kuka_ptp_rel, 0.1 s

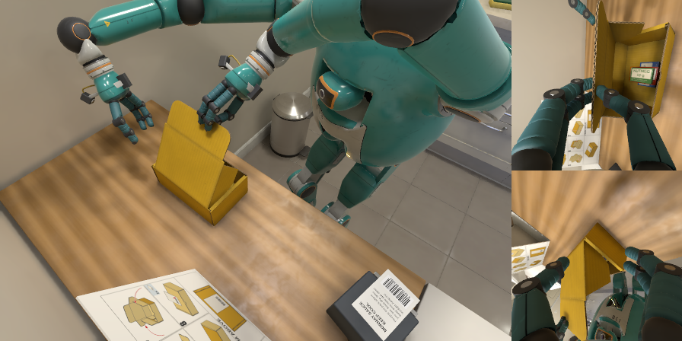R joints 93 60 -58 59 -65 92 -41, 599 -235 152, -11 51 -85, -49 -77 -40, 80, tips 0 -49 146, 12 48 146, -12 48 146. L joints 147 26 -102 117 -115 79 -42, 470 -81 232, 81 -2 -59, -59 -18 -79, 0, tips 0 6 144, 12 -8 147, -12 -7 146. Torso joints 429. Base. Camera 640 346 655, -34 -49 -80, -83 56 1

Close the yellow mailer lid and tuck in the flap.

R: PTP_REL {A1 0.50, A2 -2.83, A3 0.72, A4 -3.81, A5 -0.38, A6 0.84, A7 -9.78}
R: GRIP(80.6)
